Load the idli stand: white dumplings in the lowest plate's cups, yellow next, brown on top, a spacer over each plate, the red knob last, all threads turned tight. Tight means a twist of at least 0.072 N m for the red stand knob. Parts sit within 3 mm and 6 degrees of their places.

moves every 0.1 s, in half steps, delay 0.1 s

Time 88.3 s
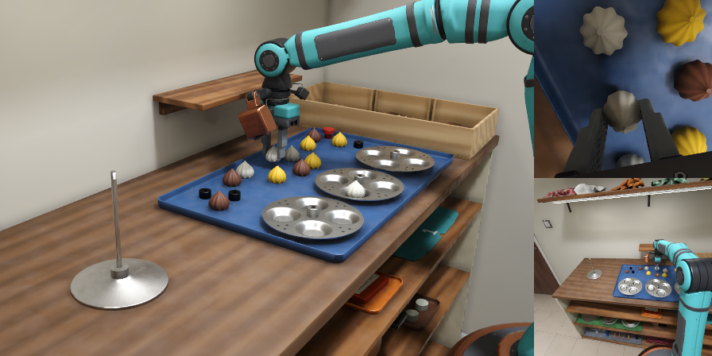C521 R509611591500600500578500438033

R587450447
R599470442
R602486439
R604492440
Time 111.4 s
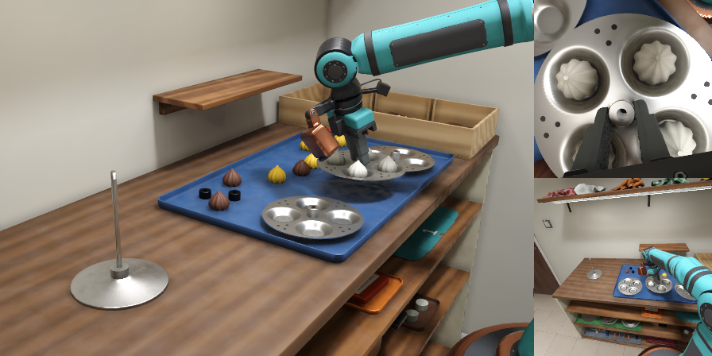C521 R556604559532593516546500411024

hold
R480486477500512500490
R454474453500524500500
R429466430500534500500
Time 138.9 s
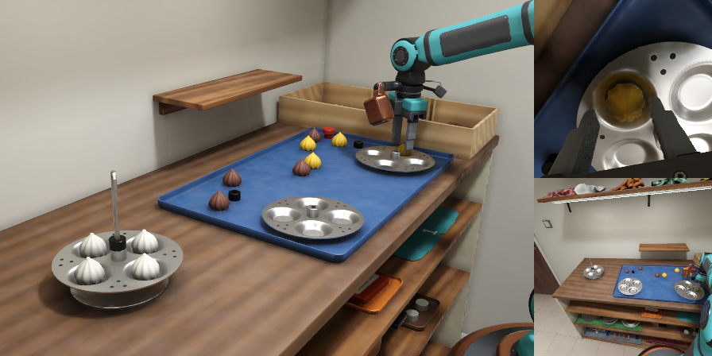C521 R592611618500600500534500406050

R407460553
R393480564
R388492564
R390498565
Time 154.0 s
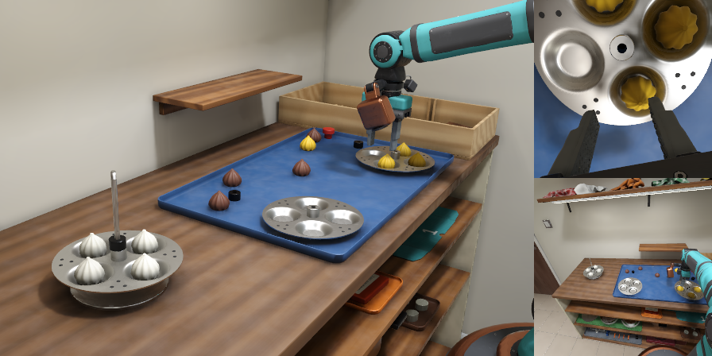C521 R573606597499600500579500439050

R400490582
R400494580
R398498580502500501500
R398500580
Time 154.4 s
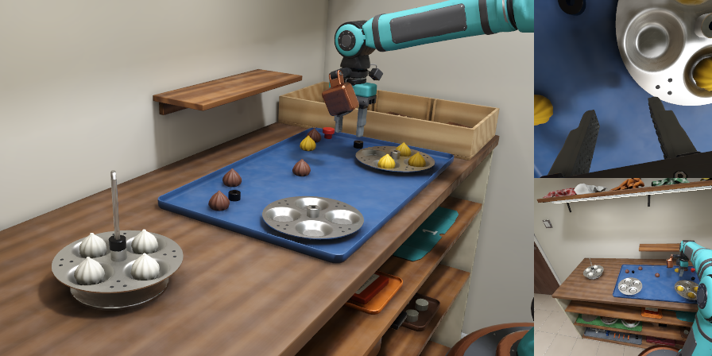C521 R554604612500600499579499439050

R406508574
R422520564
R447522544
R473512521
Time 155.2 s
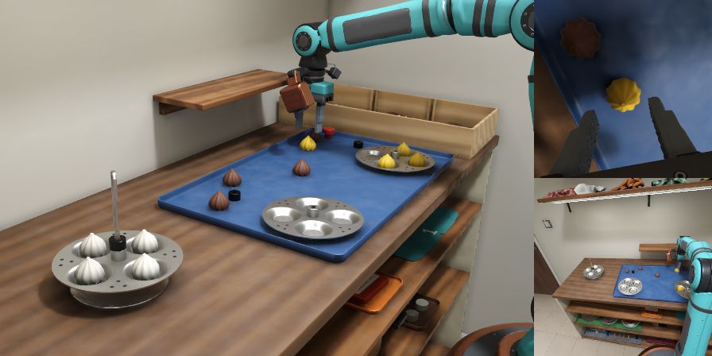C521 R532607629500600500579500439050

hold
hold
R502496501
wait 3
R501520496500500500497
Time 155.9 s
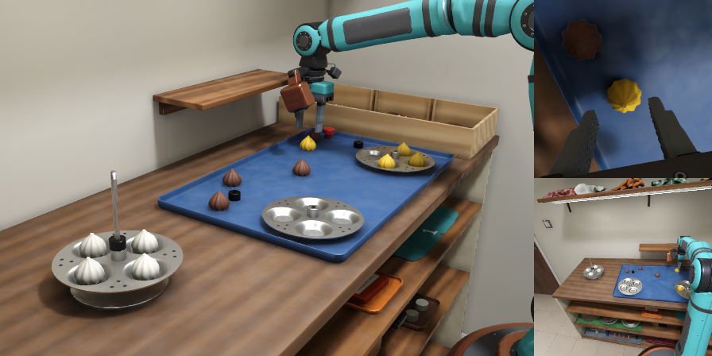C521 R532607629500600500579500439050

R501542496500500500496
R501554496
R502548499
R502530499
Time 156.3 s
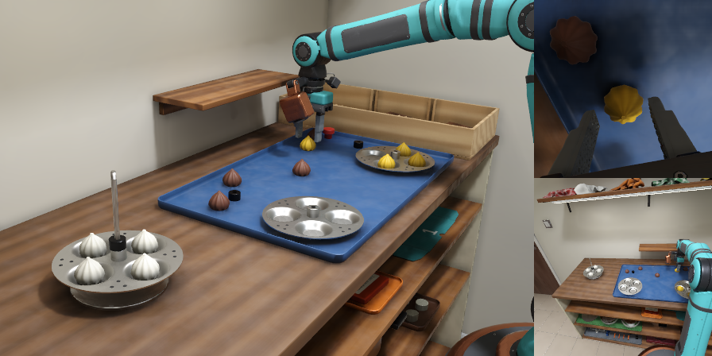C521 R532615629500600500579500439050

R502512499500500500497
hold
R501498498500500500497
hold
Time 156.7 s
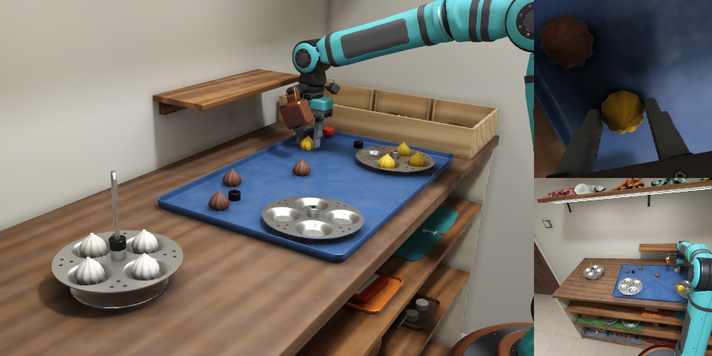C521 R532618629500600500579500439040

R501498498500500500497
hold
R502496499500500500497
R502496501500500500490
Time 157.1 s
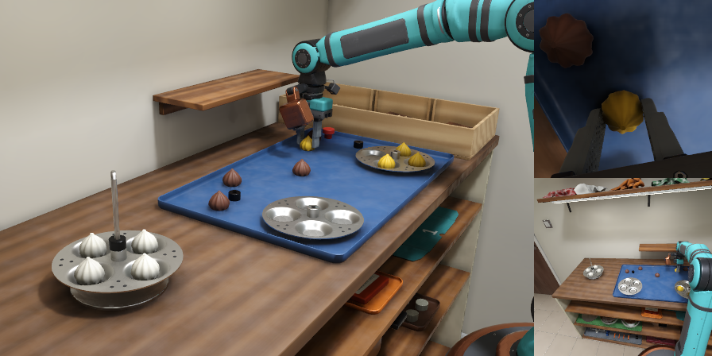C521 R532618629500600500579500439037

hold
R502498501500500500504
hold
hold
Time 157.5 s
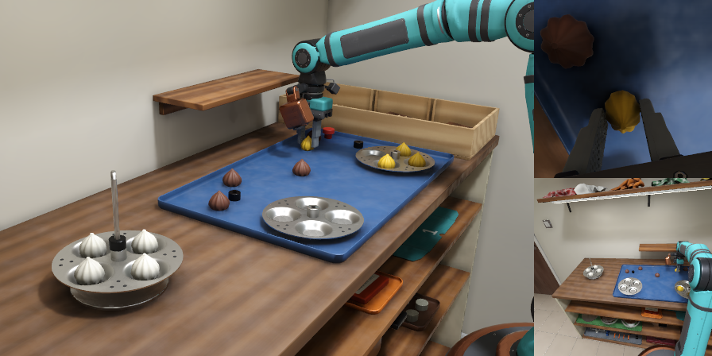C521 R532618629500600500579500439038

hold
R502500499
hold
hold
hold
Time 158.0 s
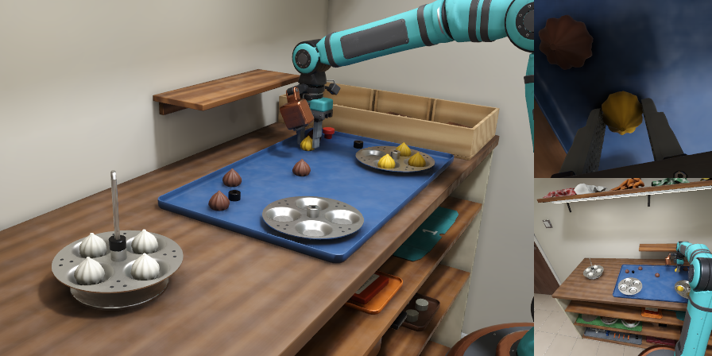C521 R532618629500600500579500439037

R501496498500500500497
hold
hold
hold
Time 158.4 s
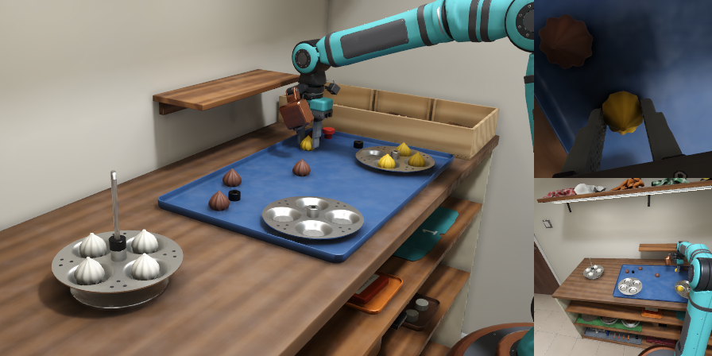C521 R532618629500600500579500439035

R502498501500500500497
hold
hold
hold
R505464497
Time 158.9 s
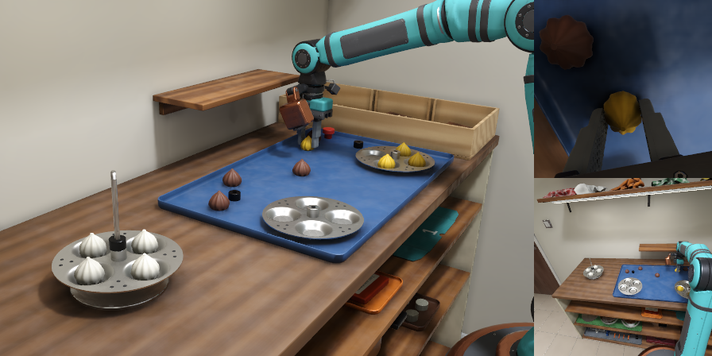C521 R532618629500600500579499439033

R510434495499502502500
R534420485501516502500
R559432476502530501500
R583452467500538500500
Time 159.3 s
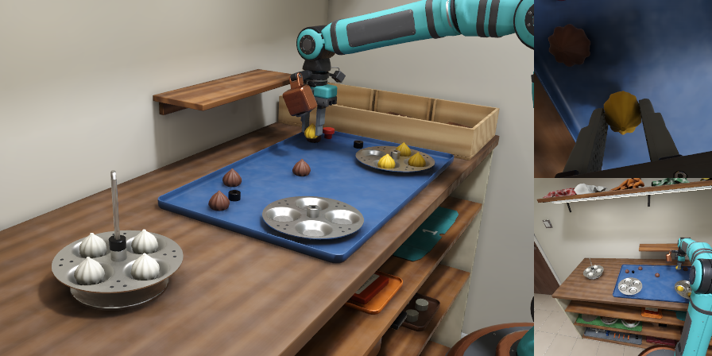C521 R536608627500600500575500434033

R593470463500540500500
R598486461500542500500
R600494459500542500500
R600498459500540500500
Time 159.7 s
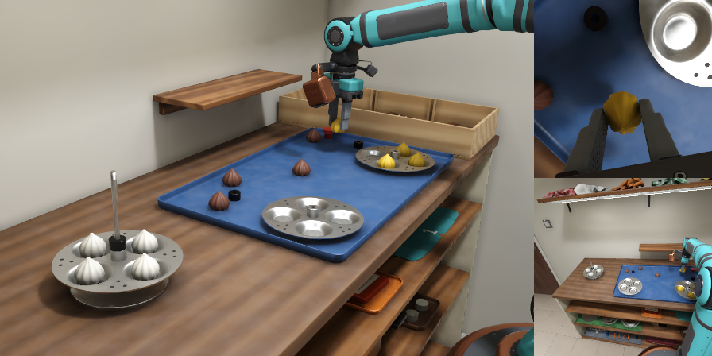C521 R553603621500600500555500417033

R598504461500540500500
R586512465499538498500
R571520473499532498500
R543516484501520498500
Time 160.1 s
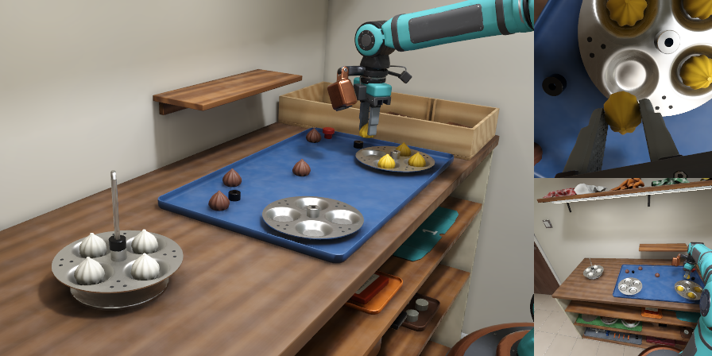C521 R570604614500600500533500405033

R519508491500508500500
hold
hold
hold
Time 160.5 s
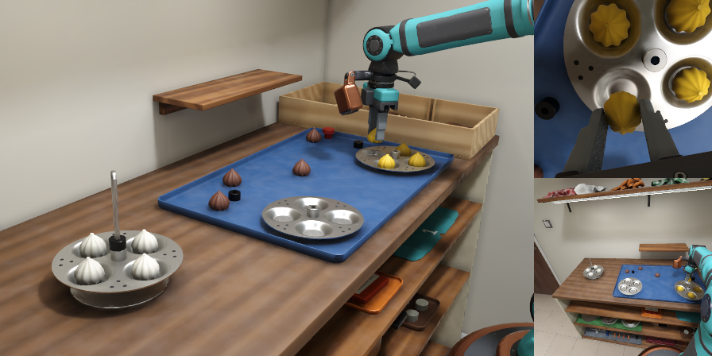C521 R574606613500600500527500404033

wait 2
R502520499
R502540499
R500552500
R500546500
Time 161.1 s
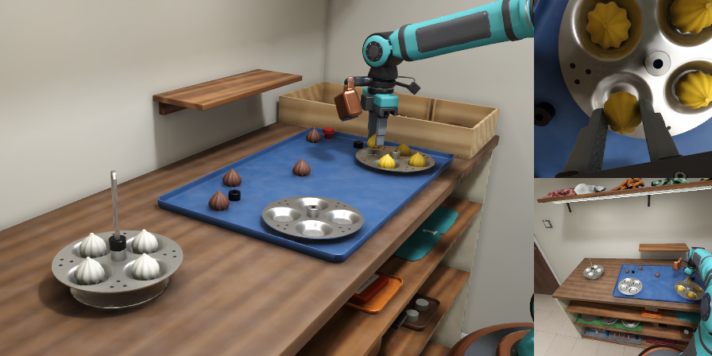C521 R574611613500600500527500404033

R501528498
R502510499
hold
hold
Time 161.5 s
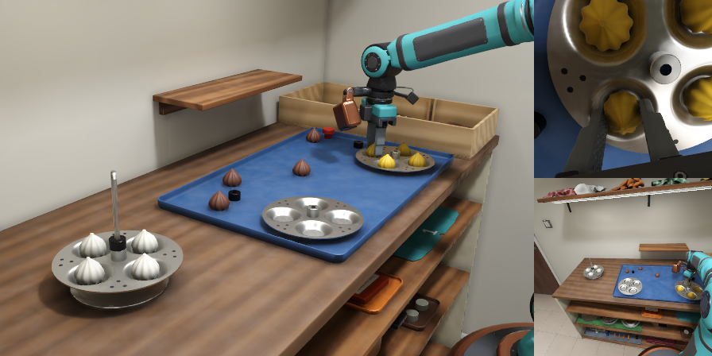C521 R574616613500600500527500404033

R501498498
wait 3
R501498498
hold
hold
R501498498500500500517
hold
hold
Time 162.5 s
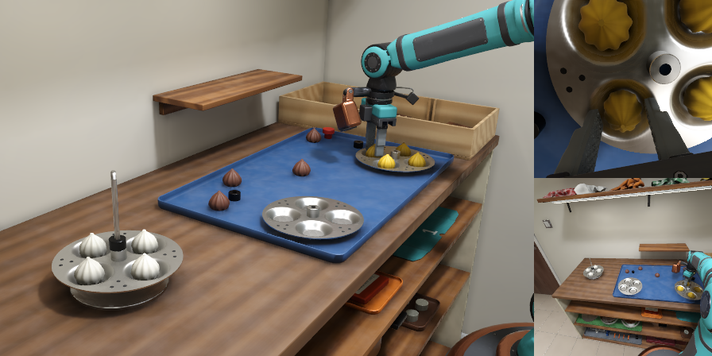C521 R574617613500600500527500404050

hold
R502482499
R502454499
R511438493502502492500
R521440486506504479500
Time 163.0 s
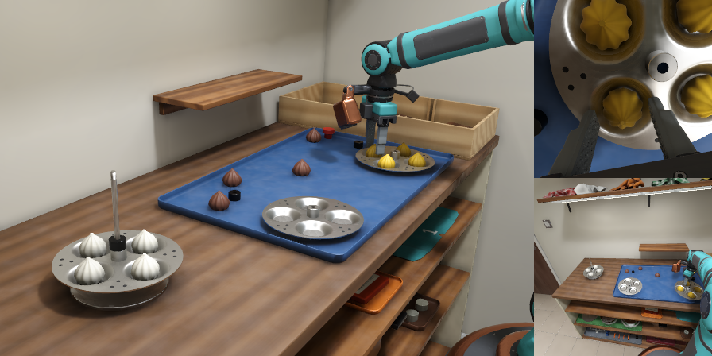C521 R574614612500600500527500404050

R534458477509506469500
R543474469509506463500
R548492466509506463500
R542510471509506463500
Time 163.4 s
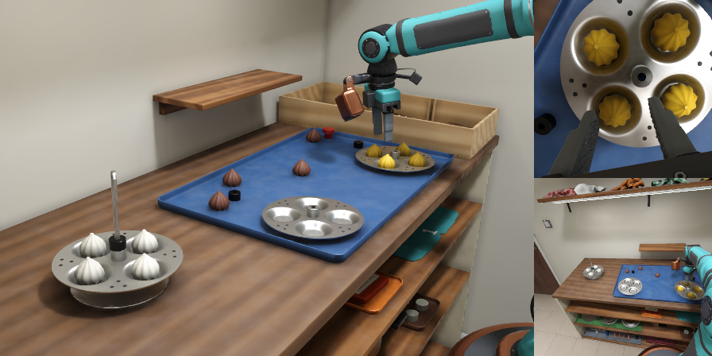C521 R579605609516599504524500403050

R531516480507504471500
R516512488
hold
hold
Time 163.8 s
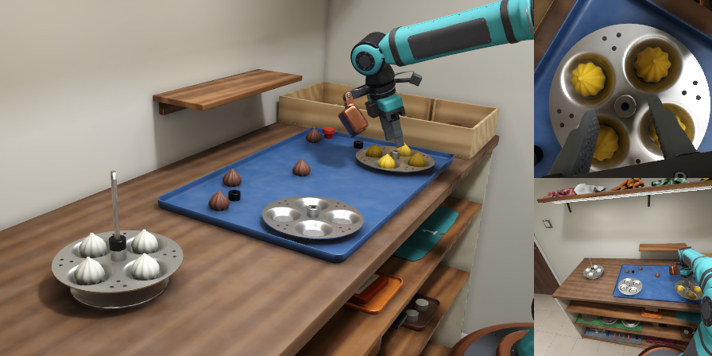C521 R585607605535593508522500402050

hold
hold
R502516499500500500494
R502532499
R500542500
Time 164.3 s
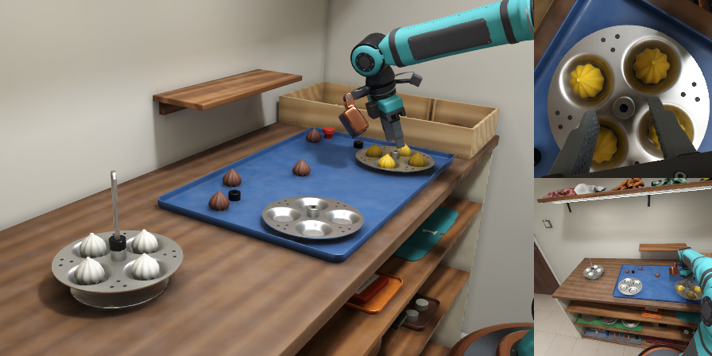C521 R585608605535593508522500402050

R500538500500502500494
R501524498
R502508499500500500494
hold
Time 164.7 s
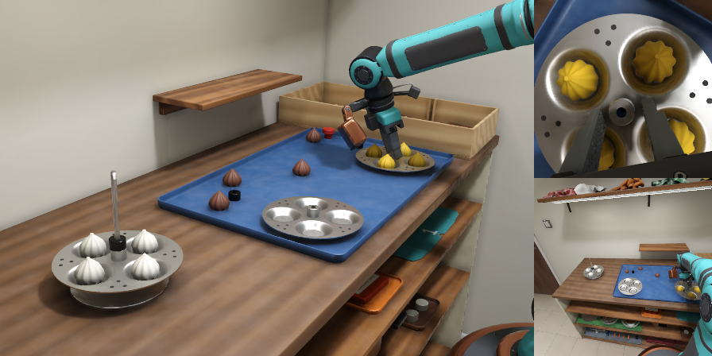C521 R585615605535593507521500402038

R502498499500500500494
hold
R500498500500500500494
hold
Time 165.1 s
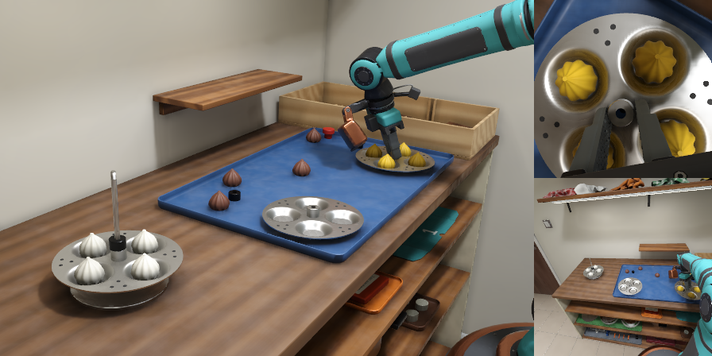C521 R585615605535593507521500402026

hold
hold
R501488498499500502494
R501470498
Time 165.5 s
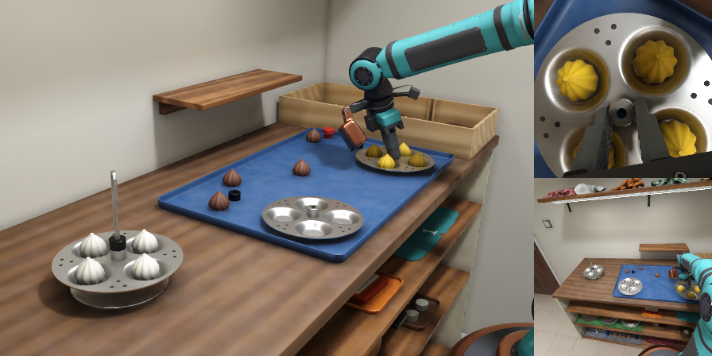C521 R585615605535593508521500402024

R502448499
R502434499
R502442499
R500464500
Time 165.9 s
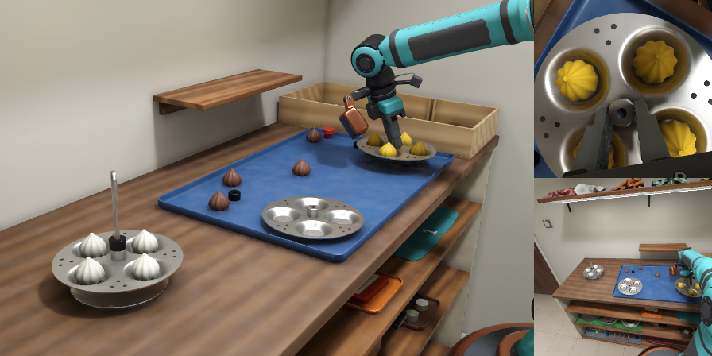C521 R585607605534594507521500402024

hold
hold
hold
hold
R479488473501508498490
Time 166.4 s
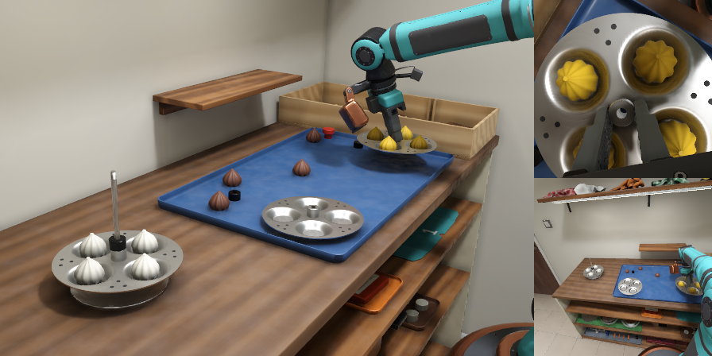C521 R585604605535594507521500402024

R454480446501514498500
R430472420501522498500
R422470412500526500500
R418470406499528502500
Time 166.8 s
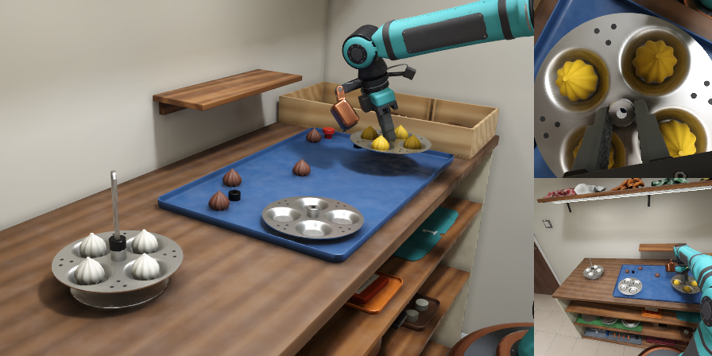C521 R578602597536593505513500401024

R416470405499528502500
R416470405500528500500
R416468405500528500500
R416468405498528499500
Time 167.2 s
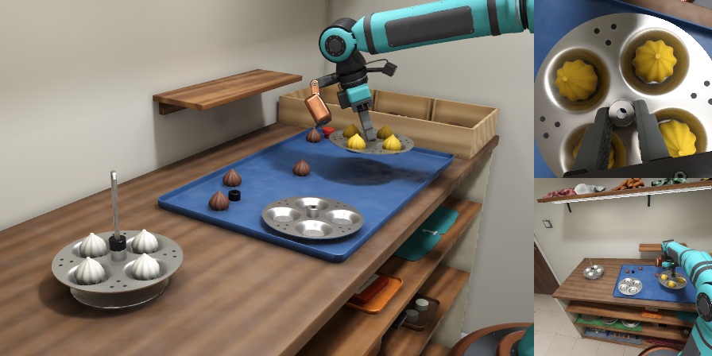C521 R563597580536593499496501400024

R416468405498528501500
R416470405498528499500
R416470405500528500500
R416468405500528500500
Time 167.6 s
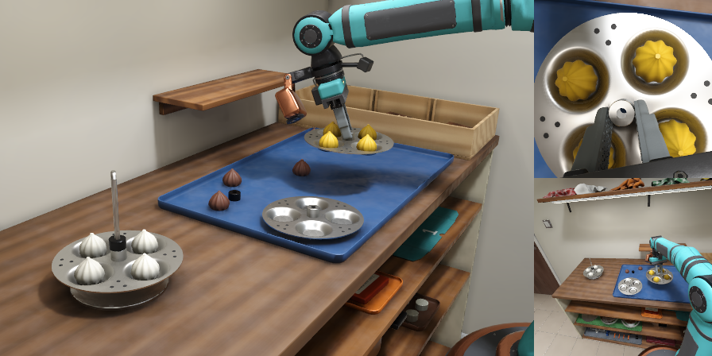C521 R547591562535593492478500402024

R416468405499528502500
R416468405498528501500
R416468405498528499500
R415468407500528500500
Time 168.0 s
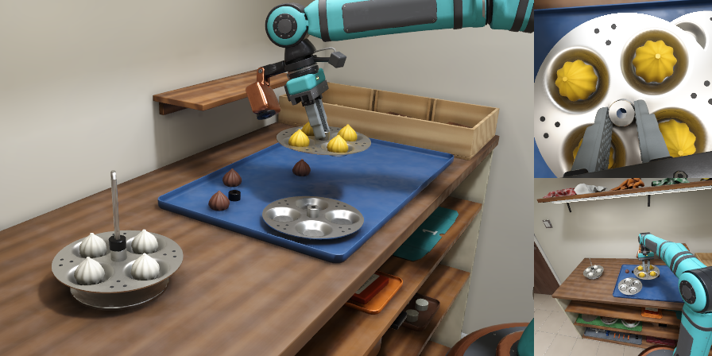C521 R531586545533593487461501408024

R415470407500530500500
R415468407499530502500
R416468405498528501500
R416468405498528501500
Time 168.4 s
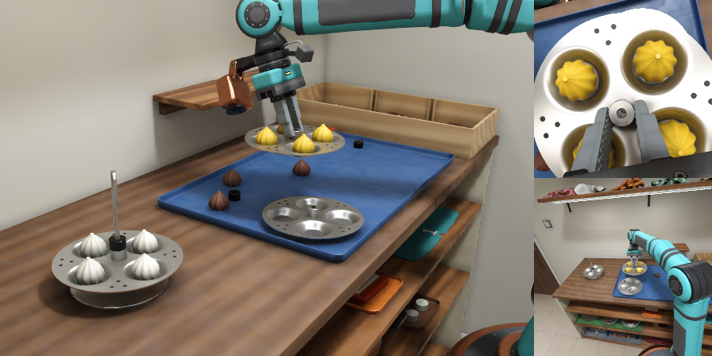C521 R515581527530593481445501417024

R416468405498528499500
R415468407500528500500
R413468407500528500500
R413468407499528502500
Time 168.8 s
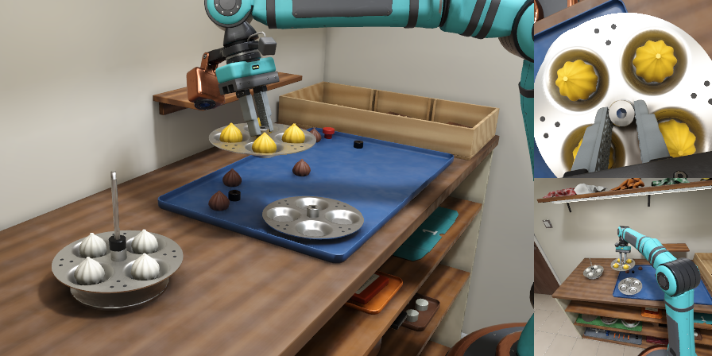C521 R499576510527593476431501428024

R413468407498528501500
R415468407498528501500
R415470407498528499500
R415470407500528500500
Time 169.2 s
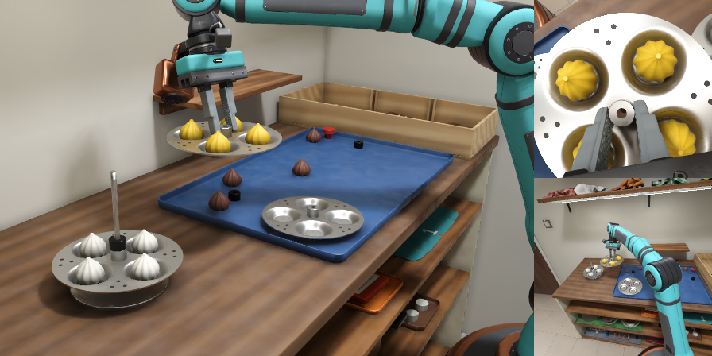C521 R483570492521593471419500441024

R413472407500528500500
R413472407499528502500
R415474407498528501500
R415480407498528501500
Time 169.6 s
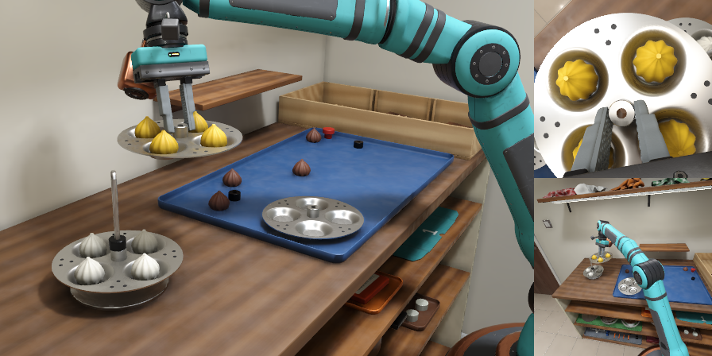C521 R466566475516594469410501457024

R419490410498528499500
R430508422498524499500
R447522440498520499500
R471518466499512502500
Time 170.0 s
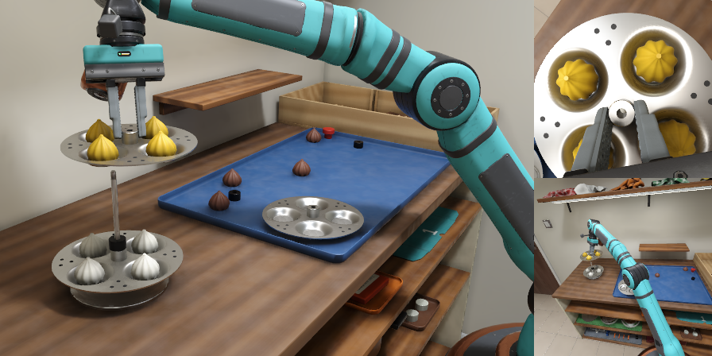C521 R450564458510593466404501473024

R490506486499506502500
hold
hold
R504496501
